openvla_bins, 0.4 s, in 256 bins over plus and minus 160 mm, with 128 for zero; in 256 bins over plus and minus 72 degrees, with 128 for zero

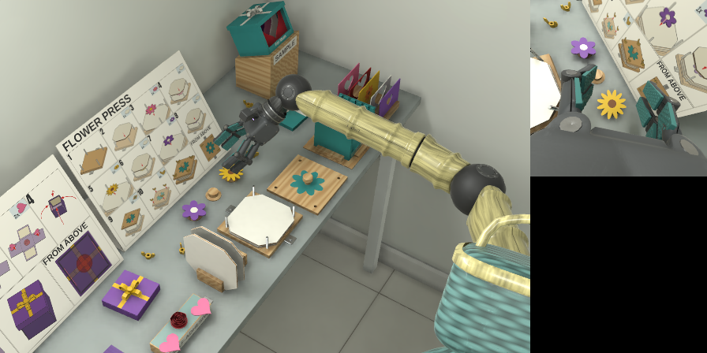R -93 -56 1804, -70 63 34, -28 -69 67, 77. Base. Camera 2143, 0 -69 -72

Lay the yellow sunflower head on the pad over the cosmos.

128 134 135 128 128 128 174 128 128 128
